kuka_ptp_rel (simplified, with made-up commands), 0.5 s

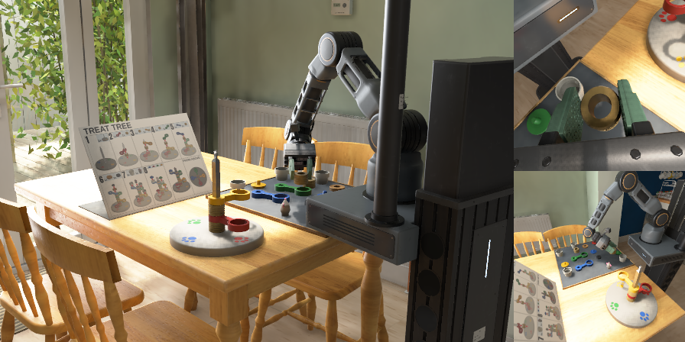R joints 6 45 104 25 88 15, 376 47 147, -71 50 -50, 57 82 0, 41. Torso joints 508. Base. Camera -903 1136 592, 78 -57 -25, -59 -81 0

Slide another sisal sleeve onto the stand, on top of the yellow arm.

PTP_REL {A1 -14.62, A2 -8.81, A3 -0.81, A4 11.87, A5 3.58, A6 12.41}
GRIP(31.0)
